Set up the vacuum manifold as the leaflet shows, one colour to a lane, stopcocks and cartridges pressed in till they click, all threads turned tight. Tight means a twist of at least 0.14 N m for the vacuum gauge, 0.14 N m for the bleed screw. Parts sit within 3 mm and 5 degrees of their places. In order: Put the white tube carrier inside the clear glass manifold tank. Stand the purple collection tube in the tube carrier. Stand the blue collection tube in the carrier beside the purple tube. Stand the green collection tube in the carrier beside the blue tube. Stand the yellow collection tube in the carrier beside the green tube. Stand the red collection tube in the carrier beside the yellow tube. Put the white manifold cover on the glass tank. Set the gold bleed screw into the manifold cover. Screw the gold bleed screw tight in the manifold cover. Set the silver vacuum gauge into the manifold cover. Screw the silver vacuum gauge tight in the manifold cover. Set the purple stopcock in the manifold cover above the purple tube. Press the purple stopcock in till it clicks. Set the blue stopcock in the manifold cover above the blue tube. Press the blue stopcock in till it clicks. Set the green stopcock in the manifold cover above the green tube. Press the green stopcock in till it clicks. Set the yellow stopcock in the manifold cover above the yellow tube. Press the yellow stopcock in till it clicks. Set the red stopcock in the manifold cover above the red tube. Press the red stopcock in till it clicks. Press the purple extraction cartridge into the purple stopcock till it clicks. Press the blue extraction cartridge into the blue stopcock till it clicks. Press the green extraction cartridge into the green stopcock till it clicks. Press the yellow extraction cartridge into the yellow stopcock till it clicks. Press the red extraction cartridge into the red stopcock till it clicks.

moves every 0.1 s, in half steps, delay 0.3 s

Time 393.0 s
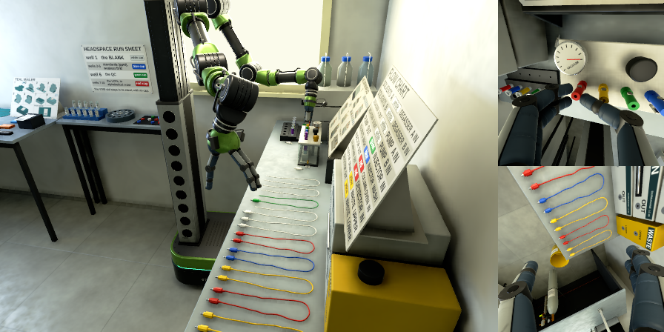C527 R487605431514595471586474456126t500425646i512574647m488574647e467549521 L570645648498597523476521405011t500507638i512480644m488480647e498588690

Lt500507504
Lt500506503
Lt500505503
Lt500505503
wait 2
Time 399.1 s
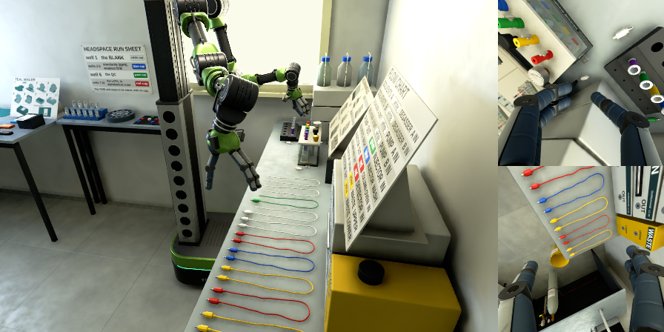C527 R487605430514595471586474456126t500425646i512574647m488574647e467549521 L567640674538591483467530589028t500523646i512478646m488478647e474598702

L472490522538566540500
L471502522527572538500
L472516524513576534500
L478530528501582526500
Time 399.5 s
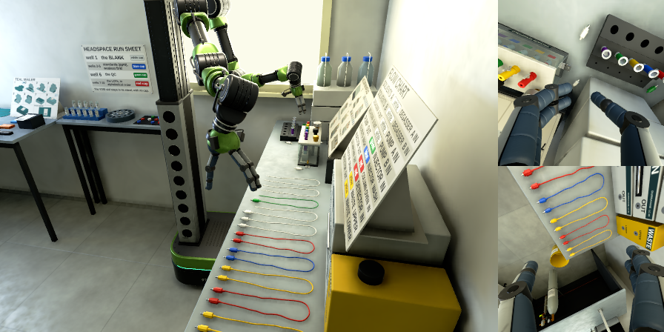C527 R487605430514595471586474456126t500425646i512574647m488574647e467549521 L564638677519598497501503600028t500523646i512478646m488478647e477597700

L482540528493584519500
L485548529491586513500
L488550527489586510500
L488558527490584507500
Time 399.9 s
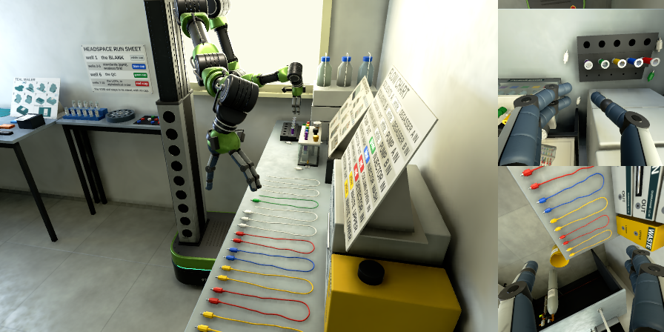C527 R487605430514595471586474456126t500425646i512574647m488574647e467549521 L560640681500600500542500591028t500523646i512478646m488478647e474598702

L489562525491576504500
L491560519493558503500
L493552514496538502500
L495540509498520501500
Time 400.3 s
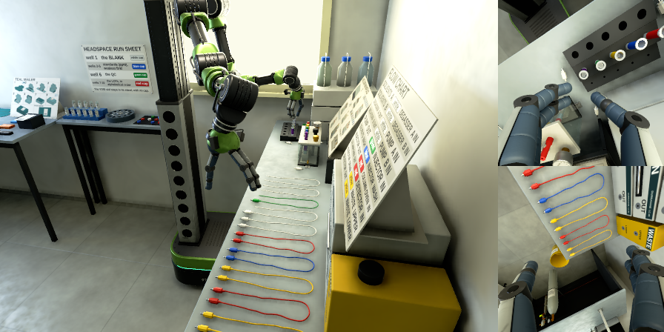C527 R486605431514595471586474456126t500425646i512574647m488574647e467549521 L558649685493600496578508562028t500523646i512478646m488478647e467600707

L496528506498510501500
L497518503
hold
hold
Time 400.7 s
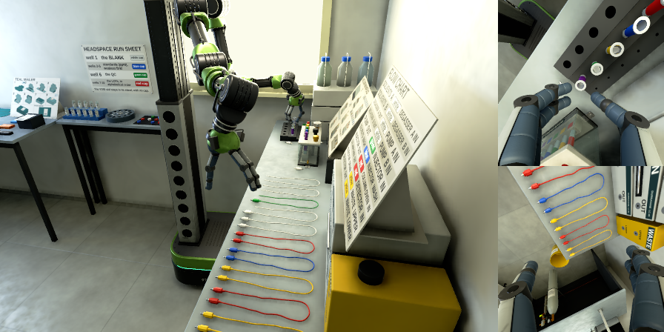C527 R487605430514595471586474456126t500425646i512574647m488574647e467549521 L557657687490599496589510543028t500523646i512478646m488478647e464600708

hold
hold
hold
hold
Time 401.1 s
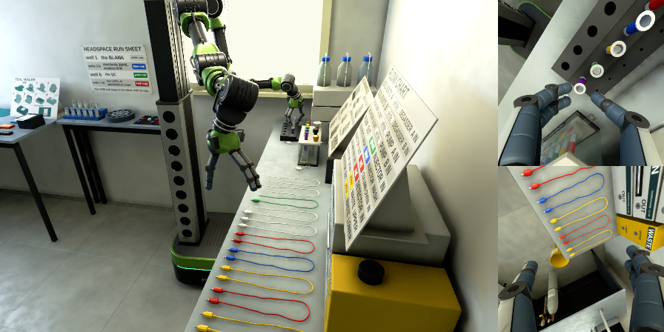C527 R487605430514595471586474456126t500425646i512574647m488574647e467549521 L557659687490599495590511542028t500523646i512478646m488478647e464600708

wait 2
L497516503
L497534503
L497550503
L497554503
L497540503499500498500
hold
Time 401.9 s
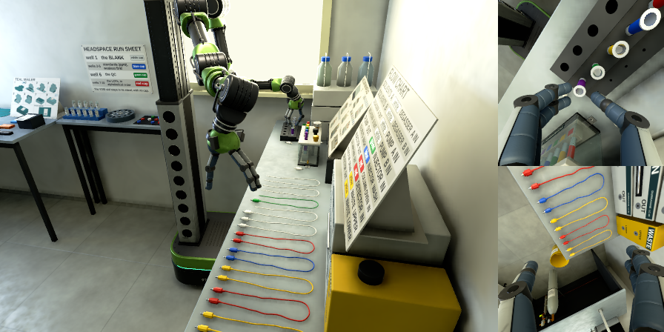C527 R487605430514595471586474456126t500425646i512574647m488574647e467549521 L557663687490599496590511542028t500523646i512478646m488478647e464600708

hold
hold
L499500503
hold
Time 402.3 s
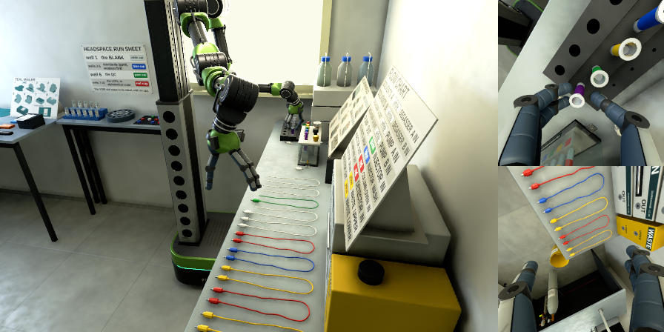C527 R487605430514595471586474456126t500425646i512574647m488574647e467549521 L557668687490599495590511542028t500523646i512478646m488478647e464600708

Lt500494500i500505500m500505500
hold
Lm500505500
Lt500494500i500505500m500506500
Lt500494500i500505500m500506500
Lm500506500
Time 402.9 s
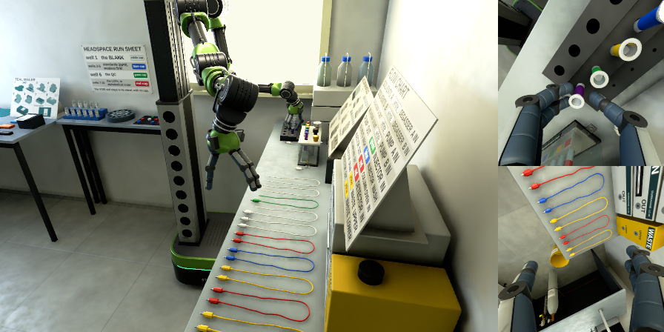C527 R487605430514595471586474456126t500425646i512574647m488574647e467549521 L557668687491599495590511542020t500519646i512482646m488482647e464600708

Lt500494500i500505500m500506500
Lt500494500i500505500m500506500
Lt500499499i500505500m500501499
Lt500497498i500502499m500504498
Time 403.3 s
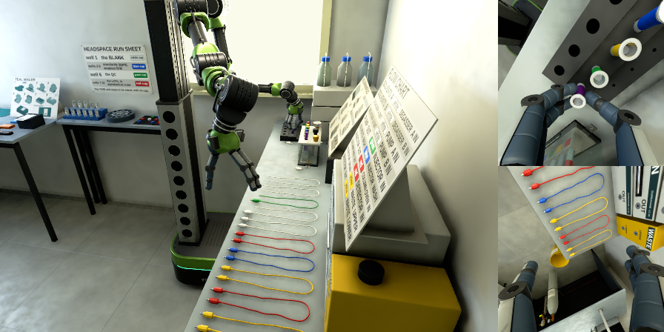C527 R487605430514595471586474456126t500425646i512574647m488574647e467549521 L557668687491599495590510542009t500513646i512487646m488487647e464600708

Lt500493496i500504498m500507497
Lt500488495i500505497m500509497
Lt500491497m500507498
hold
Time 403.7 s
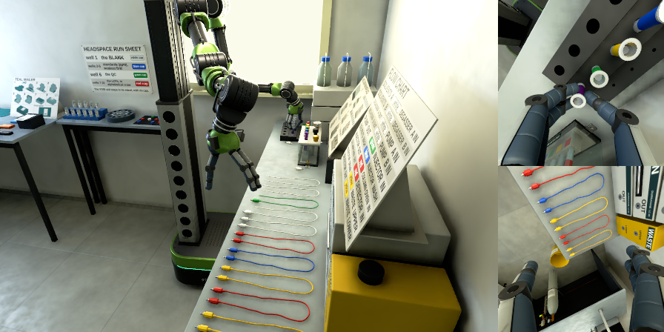C527 R487605430514595471586474456126t500425646i512574647m488574647e467549521 L557668687491599495590510542006t500512646i512489647m488489647e464600708

Lm500507497
hold
hold
L500480500
